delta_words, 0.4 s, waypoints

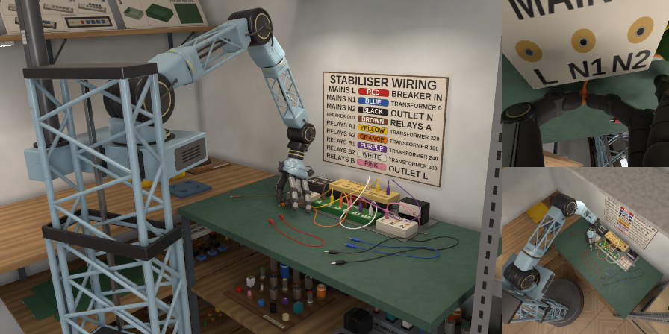R 99 649 1648, -27 92 -29, 51 -12 -86, 4, tips 0 -17 158, 30 107 170, 0 11 159, -30 107 170. Camera 1505, -1 29 96, 100 5 0

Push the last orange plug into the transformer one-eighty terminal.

R left 34 up 27 near 31 tipaway 0 close 4t500516489i500492505m500478485r500491505
